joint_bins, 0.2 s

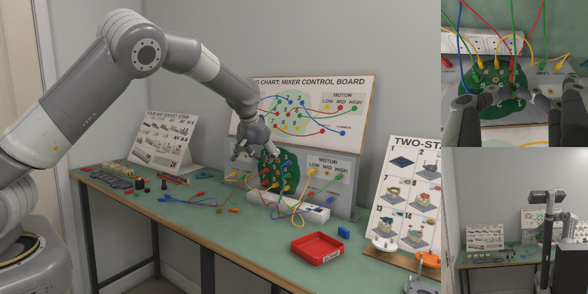R joints 33 39 45 83 -39 43 -94, 814 -2 150, 52 15 -84, -15 99 8, 4, tips 0 -16 159, 30 107 171, 0 11 160, -30 122 160. Torso joints 669. Base. Camera 47 -651 416, 65 73 -22, 75 -66 -1

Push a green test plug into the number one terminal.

125 131 127 124 127 130 128 0 128 128 128 128 128 128 128 128 128 128 128 128 128 128 128 128
